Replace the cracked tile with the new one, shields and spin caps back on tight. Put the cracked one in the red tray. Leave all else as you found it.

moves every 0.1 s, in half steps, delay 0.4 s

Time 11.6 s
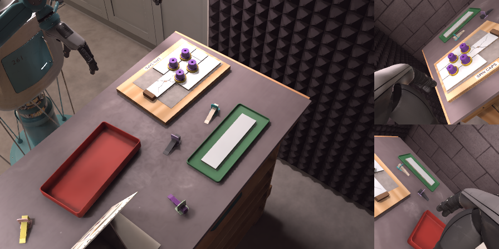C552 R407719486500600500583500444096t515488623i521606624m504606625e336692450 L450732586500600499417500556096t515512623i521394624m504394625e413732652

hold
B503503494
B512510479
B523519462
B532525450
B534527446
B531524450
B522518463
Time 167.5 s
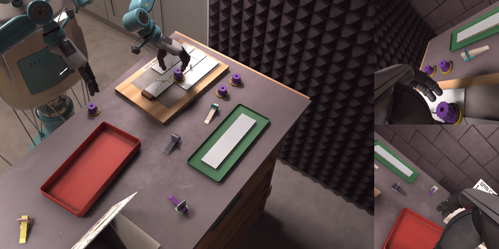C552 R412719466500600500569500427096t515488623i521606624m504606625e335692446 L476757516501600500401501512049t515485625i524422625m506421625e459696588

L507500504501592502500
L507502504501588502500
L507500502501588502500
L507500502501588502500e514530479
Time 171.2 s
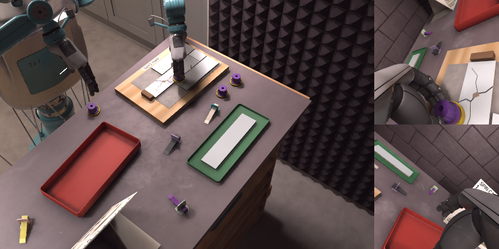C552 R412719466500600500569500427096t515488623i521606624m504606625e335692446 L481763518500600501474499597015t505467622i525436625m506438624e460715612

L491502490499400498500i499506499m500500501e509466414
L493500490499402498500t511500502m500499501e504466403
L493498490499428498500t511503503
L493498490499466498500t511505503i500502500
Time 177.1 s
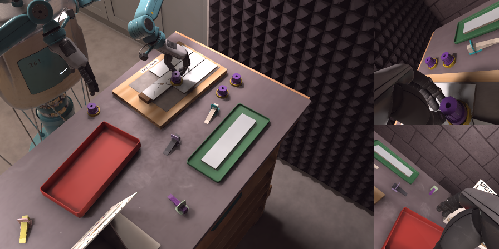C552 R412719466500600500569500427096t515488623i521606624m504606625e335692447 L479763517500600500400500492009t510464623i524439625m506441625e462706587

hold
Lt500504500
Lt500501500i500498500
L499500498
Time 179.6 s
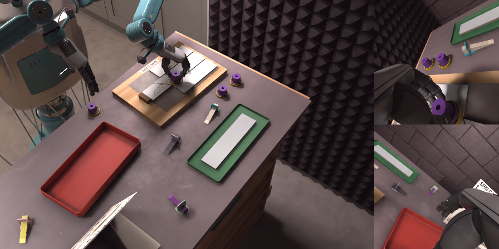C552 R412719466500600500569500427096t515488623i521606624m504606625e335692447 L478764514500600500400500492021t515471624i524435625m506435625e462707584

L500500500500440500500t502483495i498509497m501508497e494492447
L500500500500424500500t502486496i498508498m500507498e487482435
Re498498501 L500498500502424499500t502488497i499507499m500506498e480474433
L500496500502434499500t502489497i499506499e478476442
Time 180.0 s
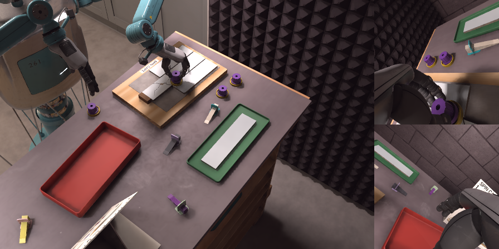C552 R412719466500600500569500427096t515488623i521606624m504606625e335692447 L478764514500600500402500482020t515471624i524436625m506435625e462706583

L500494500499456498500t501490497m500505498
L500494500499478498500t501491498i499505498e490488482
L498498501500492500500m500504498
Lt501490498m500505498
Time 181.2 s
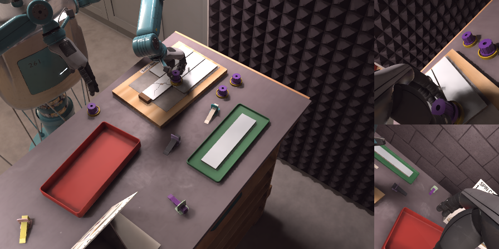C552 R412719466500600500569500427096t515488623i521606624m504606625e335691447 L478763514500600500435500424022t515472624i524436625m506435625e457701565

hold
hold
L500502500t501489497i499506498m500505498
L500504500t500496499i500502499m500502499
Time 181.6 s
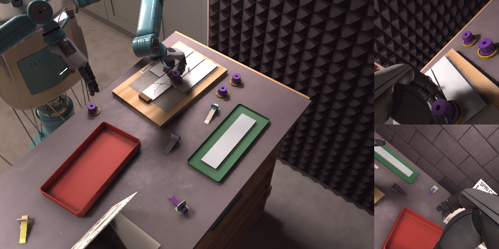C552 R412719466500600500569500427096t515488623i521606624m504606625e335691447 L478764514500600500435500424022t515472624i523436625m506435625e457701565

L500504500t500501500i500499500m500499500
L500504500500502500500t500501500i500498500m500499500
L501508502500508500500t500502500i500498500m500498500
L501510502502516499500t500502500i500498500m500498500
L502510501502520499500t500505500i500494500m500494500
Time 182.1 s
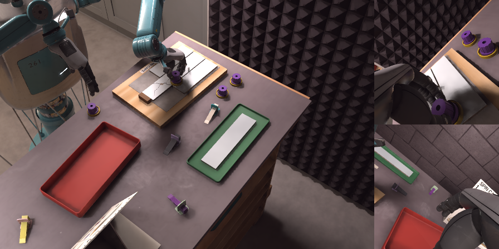C552 R412719466500600500569500427096t515488623i521606624m504606625e335691447 L478764514500600500435500424022t515473624i524436625m506435625e457701565

L502508501501518498500t500510500i500489500m500489500
L500510500501512498500t500512500i500487500m500488500
L500514500500506500500t500510500
L500516500t500505500m500496500
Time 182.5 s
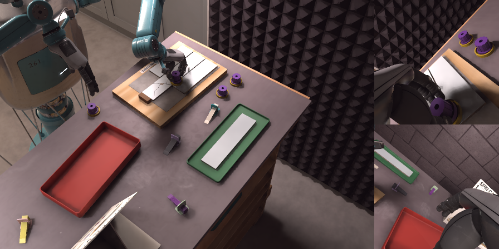C552 R412719466500600500569500427096t515488623i521606624m504606625e335691447 L478766514500600500431500428027t515475624i524433625m506433625e458702566

L500518500
L500514500
L500510500
hold
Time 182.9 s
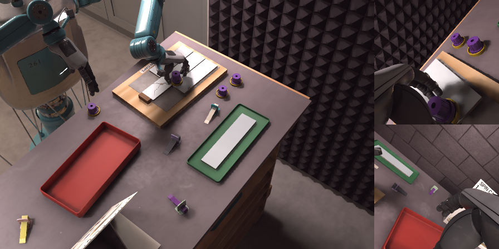C552 R412719466500600500569500427096t515488623i521606624m504606625e335691447 L478768514501600501424502435051t515486624i524420625m506420625e458702567

hold
Lt501500500
hold
Lt501496500i500503500m500503500
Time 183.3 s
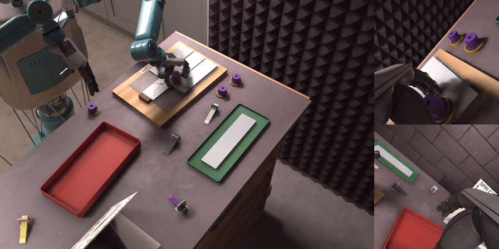C552 R412719466500600500569500427096t515488623i521606624m504606625e335691447 L478771514501600501424501435054t514488624i524419625m506419625e459704567

Lt501494500i500505500m500505500
hold
Li500505500m500505500
Lt500495500i500504500m500505500
Li500504500m500505500
Lt500495500i500504500m500505500
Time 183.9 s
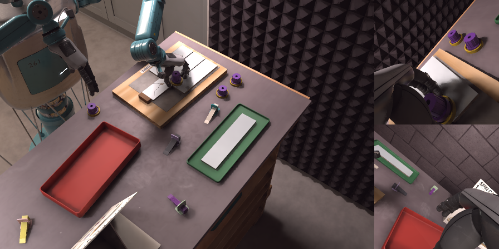C552 R412719466500600500569500427096t515488623i521606624m504606625e335691447 L478771514501600500424501435049t515487624i524422625m506423625e459704567

Lt500499500i500504500m500499500
L501504502t500497500i500499500m500501500
Lt501492499i500501500m500503499
Lt501486498i499504499m500506498
Lt501486498i499506499m500506498
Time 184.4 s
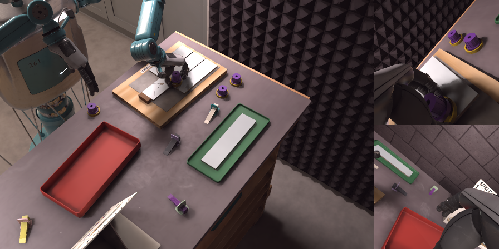C552 R412719466500600500569500427096t515488623i521606624m504606625e335691447 L478771514501600500424501435042t515485624i524428625m506428625e459704567

L501500502t501486498i499507499m500507498
L501484502
L499464498502502499500e492476500
L487448491500512500500
L472446483500528500500
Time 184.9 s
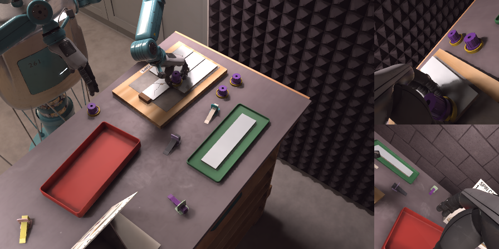C552 R412719466500600500569500427096t515488623i521606624m504606625e335691447 L478771514501600500424501435040t515483624i524428625m506428625e459704567

L441464466500552500500
L417484448500572500500
L403496442500582500500e488482489
L398500441500584500500e487482485
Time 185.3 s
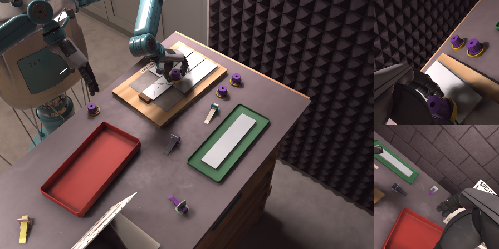C552 R412719466500600500569500427096t515488623i521606624m504606625e335691447 L477764514501600501422501438039t515483624i524428625m506429625e458700568

L398500441500584500500e488488483
L400500440501584502500e490494480
L400500440501584502500e493496483
L402504440499584502500e494502481
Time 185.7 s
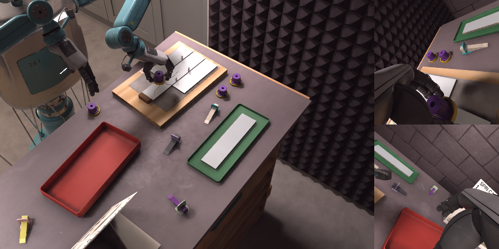C552 R412719466500600500569500427096t515488623i521606624m504606625e335691447 L461759504502600500402502481039t515483624i524428625m506429625e456695568

L415524448499584502500
L433548458499582502500
L463568476499570502500
L489574493499554502500
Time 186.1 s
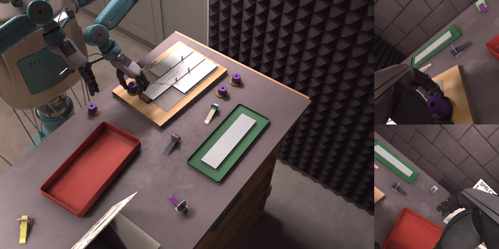C552 R412719466500600500569500427096t515488623i521606624m504606625e335691447 L440759492502600500410502543039t515483624i524428625m506429625e453693563

L500564500499532502500e518540511
L502548501
L502526499t499487498
hold
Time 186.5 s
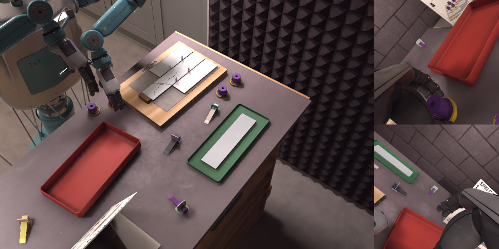C552 R412719466500600500569500427096t515488623i521606624m504606625e335691447 L425768483501600499448502586039t515483624i524428625m506429625e455700561

hold
hold
Lt500490499i500504499m500505499
L502500499t500497500i500501500m500502500
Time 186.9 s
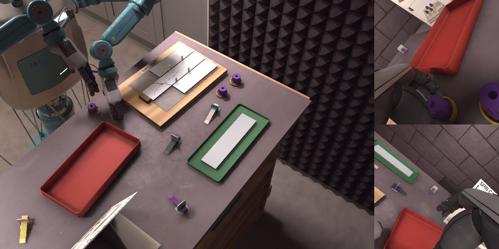C552 R412719466500600500569500427096t515488623i521606624m504606625e335691447 L425778483500600499461501592039t515483624i524428625m506429625e458706562

L502496499499500498500t500501500i500499500m500499500
L500490500t500501500i500499500m500499500
L498470501t500502500i500498500m500498500
L505452503500498500500t500502500i500497500m500498500
L526444515500490500500t500505500i500493500m500493500
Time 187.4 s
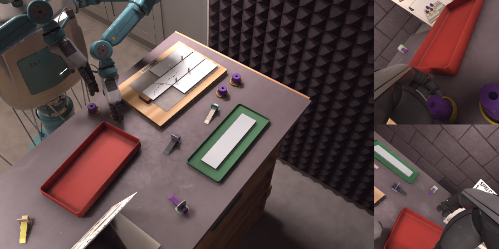C552 R412719466500600500569500427096t515488623i521606624m504606625e335691447 L425778483500600499461501592040t515483624i524428625m506428625e458706562

L549450531500480500500t500510500i500488500m500488500e504472549
L575470546501472502500i500488500m500488500e509482564
L590490556502466501500m500492500
L593500558502464499500
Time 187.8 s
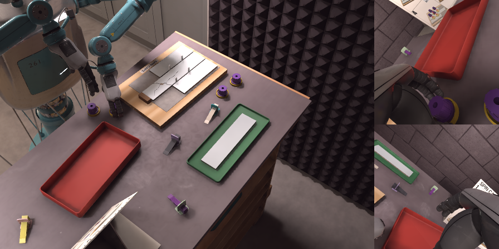C552 R412719466500600500569500427096t515488623i521606624m504606625e335691447 L425772483501600498461502592045t515485624i524426625m506426625e457703563

L588500555502466499500t501500500
L572498545500470500500
L557500535500478500500e500502535
L533502519502488499500e499498517
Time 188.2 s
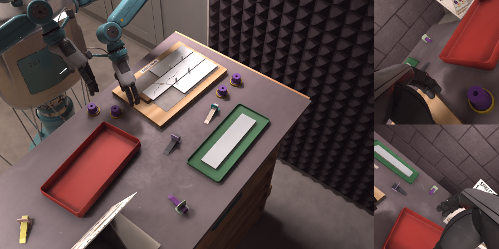C552 R412719466500600500569500427096t515488623i521606624m504606625e335691447 L440765492500600499444501583067t515495624i524413626m506413626e460700577

hold
hold
hold
L500510500
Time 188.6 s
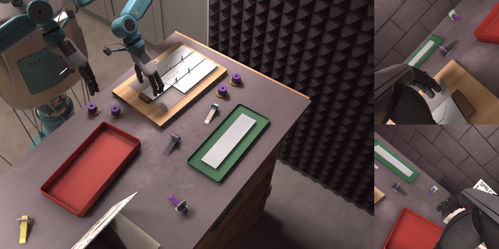C552 R412719466500600500569500427096t515488623i521606624m504606625e335691447 L456765502500600499427501568068t515495624i524412625m506412626e461703588

L501522502
L499528502
L498528501
L500524500
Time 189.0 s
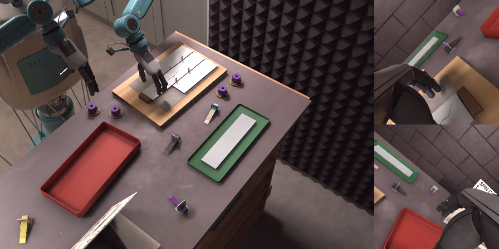C552 R412719466500600500569500427096t515488623i521606624m504606625e335691447 L457765503500600500426501567068t515495624i524412625m506412626e461703588

L500516500
L500510500
hold
Lm500499500
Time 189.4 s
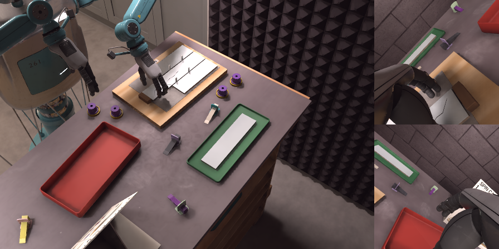C552 R412719466500600500569500427096t515488623i521606624m504606625e335691447 L457771503500600500426501567068t515495624i524412625m506412626e462706587

hold
hold
Lt500495500i500505500m500505500
hold
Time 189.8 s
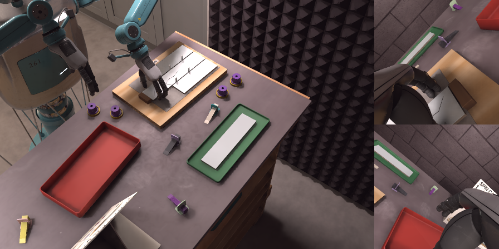C552 R412719466500600500569500427096t515488623i521606624m504606625e335691447 L457773503501600500426501567068t515495624i524412625m506412625e462706587

Lt500495500i500505500
Lt500495500i500505500m500505500
Lt500495500i500505500m500505500
Lt500495500i499500500m500505500
Lt500499500i499500500m500501500
Lt500496500i500502500m500501500
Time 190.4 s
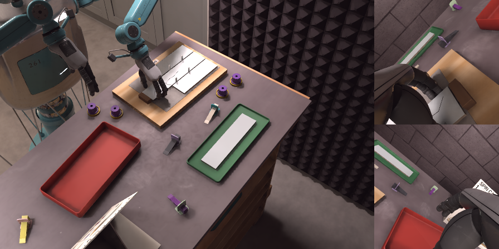C552 R412719466500600500569500427096t515488623i521606624m504606625e335691447 L457773503500600500426501567060t515492624i524417626m506416625e462706587

Lt500491500i500505500m500503500
Lt500489499i500506499m500505499
L501500502
L501498502498500501500t501488499i500506499m500506499
L502492501496500501500m500506499
L502484501493500504500i499506500
L503480503492500507500
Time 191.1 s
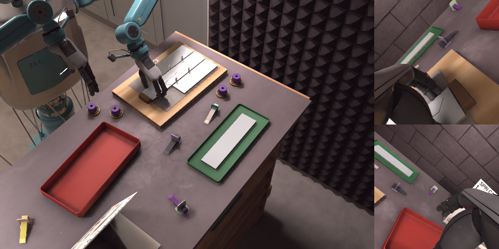C552 R412719466500600500569500427096t515488623i521606624m504606625e335691447 L457773503500600500426500567054t515489624i524420625m506420625e462706587

L503480503492500507500
L500482500494500506500
L494488494
L487492485497500503500
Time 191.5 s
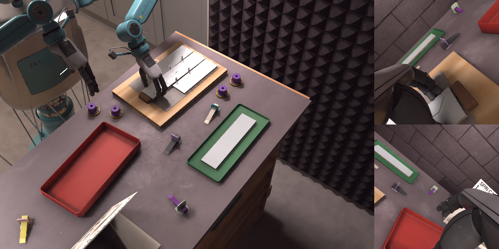C552 R412719466500600500569500427096t515488623i521606624m504606625e335691447 L457771503498600496426501567054t516488624i524420625m507420625e462706589

L477496473e497484470
L472498469
L472500469501500498500
L475504474
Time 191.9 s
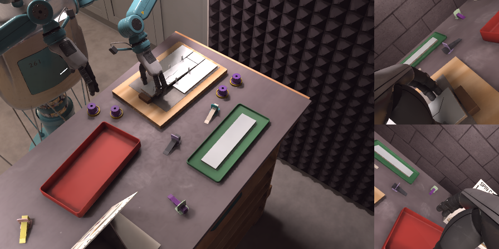C552 R412719466500600500569500427096t515488623i521606624m504606625e335691447 L457767502494600492426501567054t515488624i524420626m507420625e462707592

L483504480
L491502490
L495502497501500498500
hold
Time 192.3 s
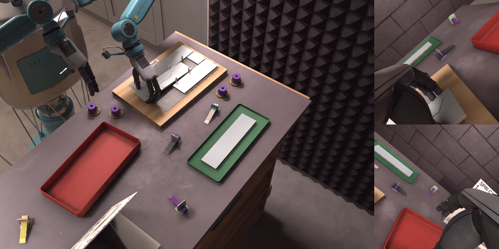C552 R412719466500600500569500427096t515488623i521606624m504606625e335691447 L451767496494600493426501567054t515488624i524420626m507420625e462704585

hold
hold
Lt500494500i500503500m500503500
Lt500501500i500501500m500501500
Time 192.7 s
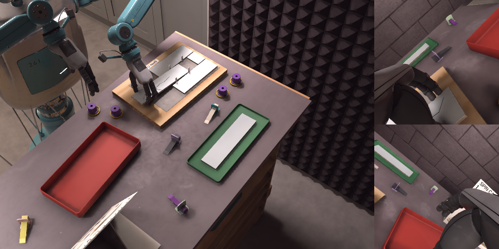C552 R412719466500600500569500427096t515488623i521606624m504606625e335691447 L449768494495600493426501567054t515488624i524420626m507420625e461704580

Li500499500m500499500
Lt500501500i500498500m500498500
Lt500502500i500497500m500497500
L502502499t500503500i500497500m500497500
Lt500505500i500494500m500494500
hold
Lt500502500
hold
L510500512
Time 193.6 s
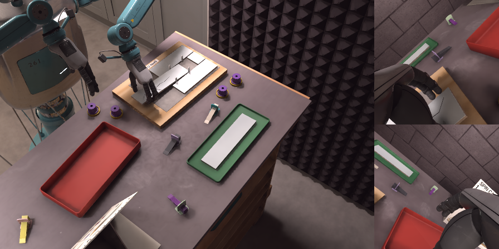C552 R412719466500600500569500427096t515488623i521606624m504606625e335691447 L449768494496600493426501567061t515492624i524416626m507416626e461704580

L526504530
L542506550
L555510565e503518585
L555508563499502498500
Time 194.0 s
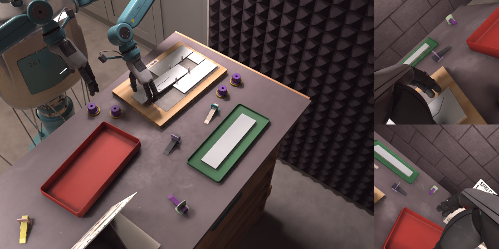C552 R412719466500600500569500427096t515488623i521606624m504606625e335691447 L449768494496600493426501567068t515495624i524412626m507412626e461704580

L544506549
L526504532
L510502514
hold
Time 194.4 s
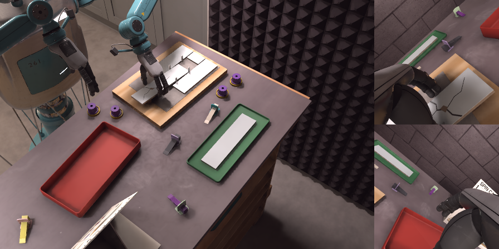C552 R412719466500600500569500427096t515488623i521606624m504606625e335691447 L459770505496600493426502567068t515495624i524412626m507412626e462707593

hold
Lt500495500i500504500m500505500
hold
Lt500495500m500505500
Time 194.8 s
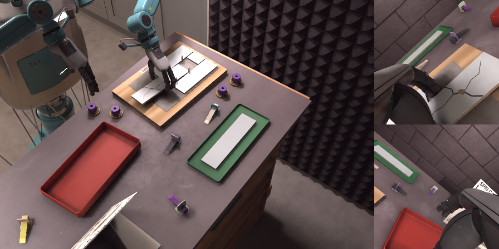C552 R412719466500600500569500427096t515488623i521606624m504606625e335691447 L464771511496600493427502568068t515495624i524412626m507412626e462710603

Lt500495500i500504500m500505500
Lt500496500i500504500m500505500
Lt500496500i500504500m500500499
Lt500499500i500500499m500501500
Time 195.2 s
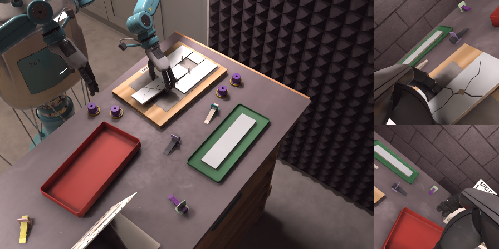C552 R412719466500600500569500427096t515488623i521606624m504606625e335691447 L464771511496600493427502568061t515491624i524415626m507416626e462710602

Lt500492500i500503500m500505499
L500500500t501485498i499507499m500509498
Lt501480497i499510499m499511498
L500498500
L500492500t501480497i499510499m499512498
L500484500503500497500m500512498
L499476498506500494500
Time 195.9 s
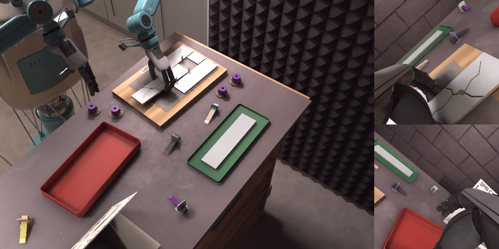C552 R412719466500600500569500427096t515488623i521606624m504606625e335691447 L464771511496600493427502568053t515487624i523419625m507419625e462710602

L499470498508500493500
L499466498506500494500
L497472482505496496500
L494484454502490499500e498468440
L491492423502478499500
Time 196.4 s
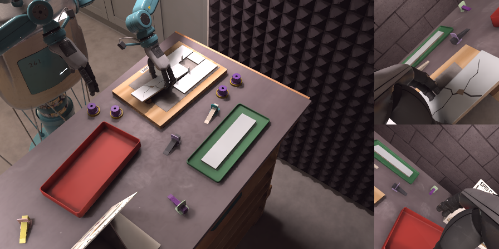C552 R412719466500600500569500427096t515488623i521606624m504606625e335691447 L464768511498600495427502568053t515487624i523419625m506419626e462708601

L489496403500460500500
L486498393500450500500
L487498389499446498500
L488498397499450498500
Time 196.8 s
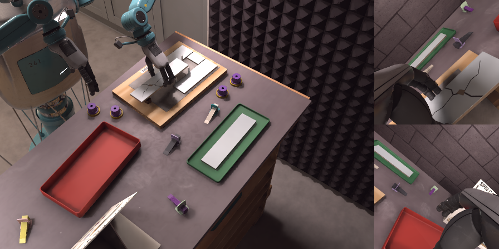C552 R412719466500600500569500427096t515488623i521606624m504606625e335691447 L464763507501600499425501566053t515487624i523419625m506419626e461703594

L488498412498456499500e446506383
L490500440498470499500
L496498474499486498500
L501498496
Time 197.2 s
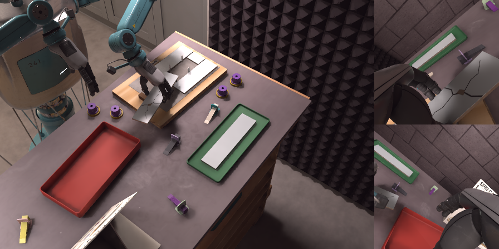C552 R412719466500600500569500427096t515488623i521606624m504606625e335691447 L461762485501600500407501537053t515487624i523419625m506419626e456699563

hold
hold
B500500496
B500500485
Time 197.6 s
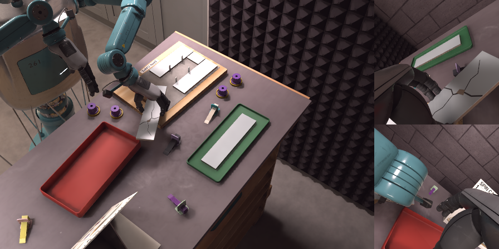C552 R412719466500600500569500427096t515488623i521606624m504606625e335691447 L459763471501600500401501514053t515487624i523419625m506419626e447701546

B500501469
B500501454
B500501443
B501501437
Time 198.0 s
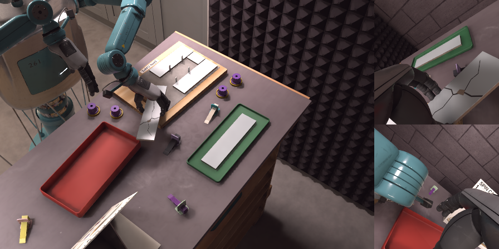C552 R412719466500600500568500427096t515488623i521606624m504606625e334691447 L459763471502600500401502515053t515487624i523419625m506419626e447701545

B501502434
B500502436
B500501442
B500501452
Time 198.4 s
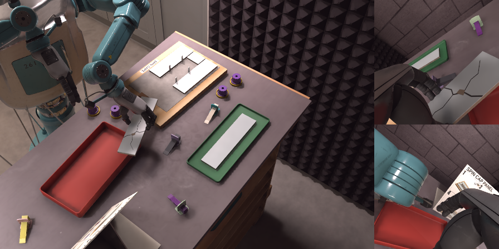C552 R399719456500600500558500419096t515488623i521606624m504606625e319691447 L446763455502600500404502528053t515487624i523419625m506419626e444701530

B500501465
Lt500479496i500510499 B500500480
hold
hold
